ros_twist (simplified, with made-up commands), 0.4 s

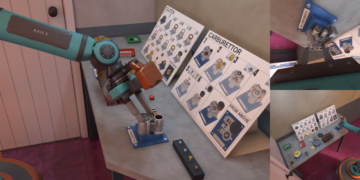R 700 -171 100, 47 -50 -73, 73 69 0, 42. Camera 527 -830 581, 18 85 -50, 98 -21 0

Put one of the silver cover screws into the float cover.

twist: {linear: {x: 0.002, y: -0.002, z: 0.038}, angular: {x: 0.01, y: 0.01, z: 0.00}}
gripper: {position: 0.038}
